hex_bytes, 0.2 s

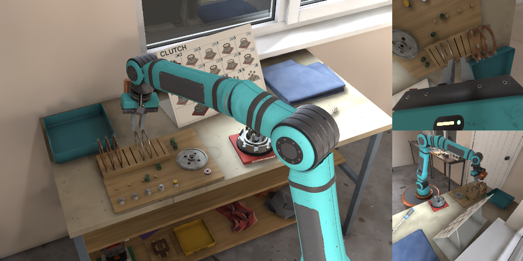R -216 927 1116, -20 98 1, -94 -19 -30, 16. Camera 1103, -2 65 76, 100 2 0

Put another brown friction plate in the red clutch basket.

7959D689F91887675ADB5
